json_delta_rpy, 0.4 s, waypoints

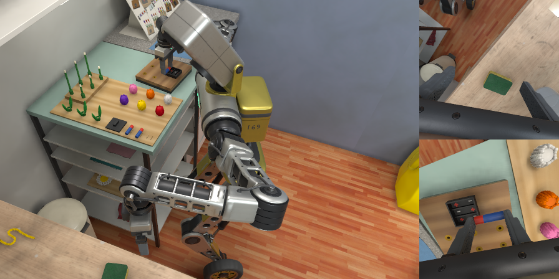R 214 -420 98, 1 1 -100, 54 84 1, 49. L 290 431 210, 0 0 -100, 0 100 0, 110. Base. Camera 211 889 1056, -11 -67 -74, -99 11 5

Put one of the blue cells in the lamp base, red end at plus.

{"right": {"position": {"x": -15.9, "y": -51.8, "z": -4.7}, "rotation": {"roll": -0.4, "pitch": 0.4, "yaw": -1.0}, "grip": 0.36}, "left": {"position": {"x": 0.4, "y": -0.1, "z": -0.4}}}
